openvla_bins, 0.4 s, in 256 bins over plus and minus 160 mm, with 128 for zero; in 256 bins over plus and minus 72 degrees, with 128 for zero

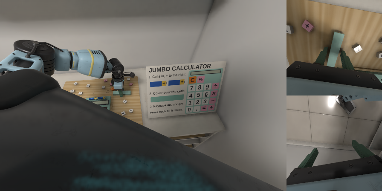R 308 770 640, 0 61 79, -44 -71 55, 110. L -144 -24 771, 1 61 79, 2 79 -61, 43. Base. Head 26 52. Camera 1423, 0 -61 -79

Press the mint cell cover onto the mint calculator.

128 128 128 128 128 128 255 128 128 129 128 128 128 9 128 128 128 128 128
